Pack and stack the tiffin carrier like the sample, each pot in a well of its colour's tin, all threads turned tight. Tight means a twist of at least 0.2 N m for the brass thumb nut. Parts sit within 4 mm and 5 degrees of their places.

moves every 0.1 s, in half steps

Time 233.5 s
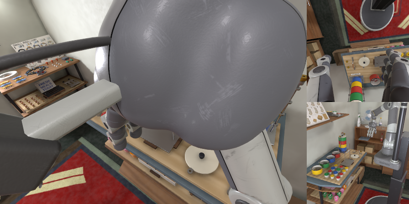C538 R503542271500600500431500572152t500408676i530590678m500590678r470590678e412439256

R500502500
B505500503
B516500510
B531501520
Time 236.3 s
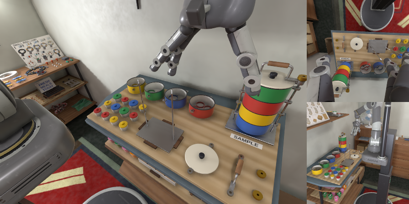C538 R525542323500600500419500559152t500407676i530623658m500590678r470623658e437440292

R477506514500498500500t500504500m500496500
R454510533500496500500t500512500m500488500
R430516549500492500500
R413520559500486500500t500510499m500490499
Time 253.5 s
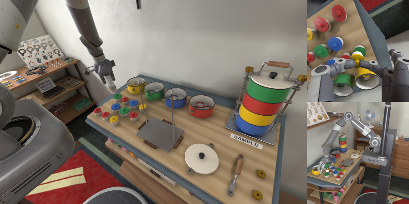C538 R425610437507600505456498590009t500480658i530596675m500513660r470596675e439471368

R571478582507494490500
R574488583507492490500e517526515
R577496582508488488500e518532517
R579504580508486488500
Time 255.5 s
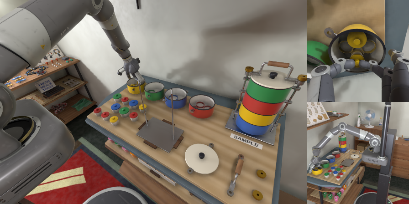C538 R459627470521597515444499583009t500480658i530596676m500513660r470596676e446499383

hold
R500504500t500504498i500499501m500494497r500499501
Rt500501499i500499500m500498499r500499500
R500502500t500499500i500500499m500501500r500500499
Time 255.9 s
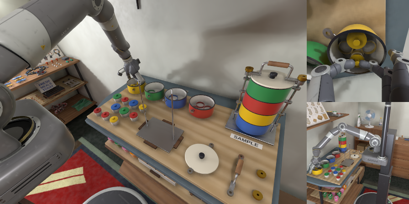C538 R459627471521597516444499583010t500480657i530595676m500513660r470595676e446500383

R500500500t500497500i500501500m500502500r500501500
Rt500496500m500503500
hold
Ri500499500m500503500r500499500
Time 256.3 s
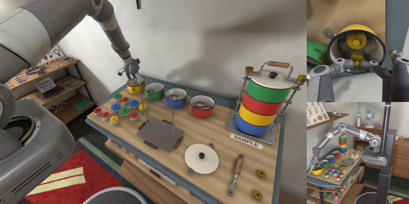C538 R459627471521597516444499583013t500478657i530597676m500514660r470597676e446499383

Rt500497500
Rt500497501
R501500498t500496501m500504501
R497480495
R489460487499500502500t500494501i500504498m500507501r500504498
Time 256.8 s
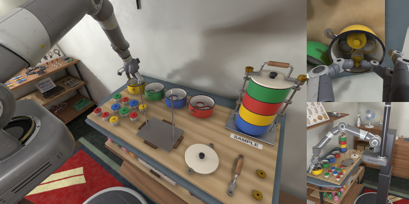C538 R459625470521597516444499583018t500476657i530596676m500517660r470596676e445498382

R462464458499504504500t500498500i500515492m500505500r500515492e501444473
R435478428496508507500t500502500i500517491m500502500r500517491e492434469
R424486415495510509500i500516490r500516490e481432470
R422490414495512509500i500515489r500515489e479438471
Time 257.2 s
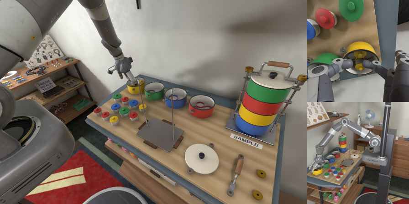C538 R446618457517598514448497585023t500475657i530612667m500521660r470612667e443484376

R423494412495516511500i500512491r500512491e481448472
R423498412494520513500i500509493r500509493e482454474
R423502412492518512500e484462477
R423504412490516512500e487468480
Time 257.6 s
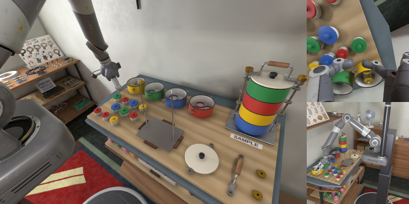C538 R429617437510599509460496591021t500476658i530624657m500521660r470624657e439474371

R423508412490514512500
R423508412491510510500
R425508413492510508500r500501499
R429508418493510509500i500501499
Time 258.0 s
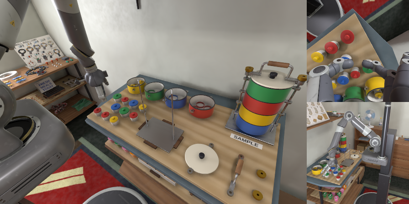C538 R411618418504600503469499595021t500476658i530624658m500521660r470624658e433468368

R445508435496508507500
R463506454496506505500
R482504476
hold
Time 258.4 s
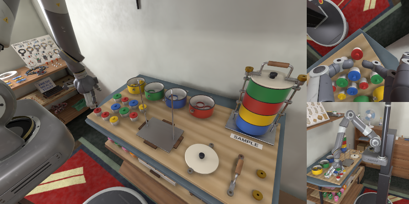C538 R402619407500600501473499596021t500476658i530623658m500521660r470623658e428465367

hold
hold
R500528500
R500550500
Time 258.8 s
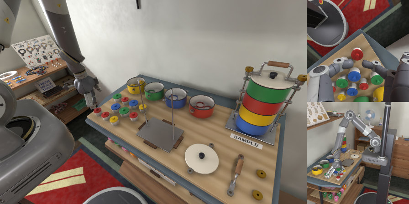C538 R402621407500600500473500596021t500476658i530623658m500521660r470623658e428467368

R500552500
R500542500t500504500m500496500
R501528498t500505500m500495500
R500514500m500495500
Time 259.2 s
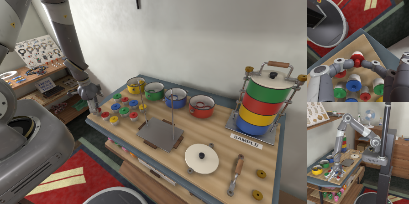C538 R402630407500600500473500596016t500479658i530623658m500518660r470623658e426473374

Rt500504500m500495500
Rt500498501m500496501
Rm500499501
Rt500500499i500501499m500498499r500501499
Rt500503498i500497502m500496497r500497502
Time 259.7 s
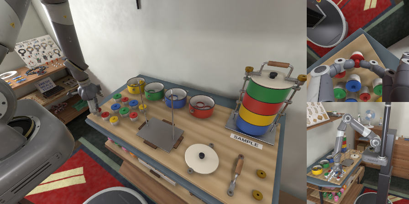C538 R402630408500600500473500596012t500479658i530623658m500514660r470623658e426473374

R502498499t500505498i500493506m500494497r500493506
R508486500i500491507m500494497r500491507
R528468506502504499500t500505498i500493505m500493497r500493505
R551452510504508499500t500505498i500494504r500494504
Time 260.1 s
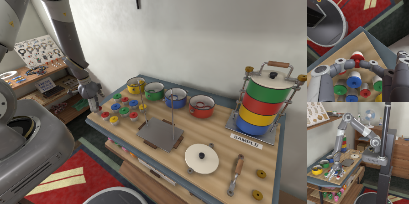C538 R405627408500600501474499597009t500481657i530613667m500513659r470613667e428470371

R578444511506514502500i500493505r500493505
R599444509506520502500i500492505r500492505
R611452504506528502500t500505498m500492497r500494504e564466433
R616464499506536502500i500498501r500499501e559474437
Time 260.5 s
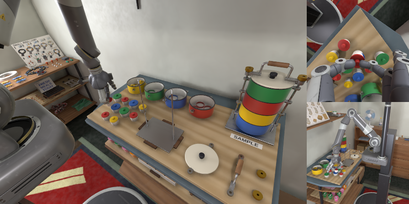C538 R425614410500600506489494599009t500481657i530604672m500513659r470605672e440461358

R618478493506540502500i500497501r500499501e553482444
R621486492506542502500i500497501m500492496r500499500
R621490490505544504500i500496502r500502499
R623492491505546504500i500495502
